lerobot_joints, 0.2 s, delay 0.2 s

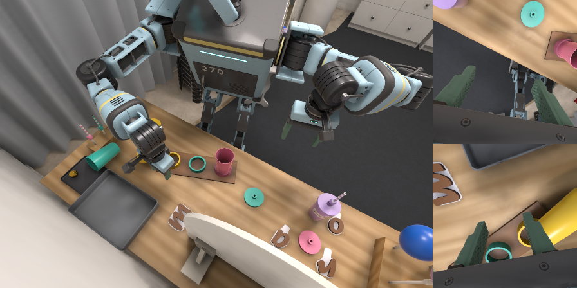R joints 110 25 -85 88 -96 93 -97, 541 -104 119, 0 0 -100, -34 -94 0, 50. L joints 136 65 -84 122 110 -106 60, 388 300 292, 0 1 -100, 0 -100 -1, 80. Torso joints 416. Base. Camera 814 147 814, -53 -12 -84, -28 96 4
{"right_j1.pos": 109.7, "right_j2.pos": 24.5, "right_j3.pos": -84.9, "right_j4.pos": 87.8, "right_j5.pos": -95.8, "right_j6.pos": 92.5, "right_j7.pos": -97.5, "right_grip.pos": 45, "left_j1.pos": 135.6, "left_j2.pos": 64.7, "left_j3.pos": -84.2, "left_j4.pos": 121.8, "left_j5.pos": 110.3, "left_j6.pos": -105.6, "left_j7.pos": 60.3, "left_grip.pos": 73, "t1.pos": 415.8, "forward.pos": 0.0, "left.pos": 0.0, "turn_left.pos": 0.0}

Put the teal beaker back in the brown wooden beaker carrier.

{"right_j1.pos": 107.8, "right_j2.pos": 29.4, "right_j3.pos": -85.5, "right_j4.pos": 76.8, "right_j5.pos": -97.3, "right_j6.pos": 89.1, "right_j7.pos": -117.0, "right_grip.pos": 45, "left_j1.pos": 135.6, "left_j2.pos": 64.7, "left_j3.pos": -84.2, "left_j4.pos": 121.8, "left_j5.pos": 110.3, "left_j6.pos": -105.7, "left_j7.pos": 60.3, "left_grip.pos": 73, "t1.pos": 415.8, "forward.pos": 0.1, "left.pos": 0.0, "turn_left.pos": 0.0}
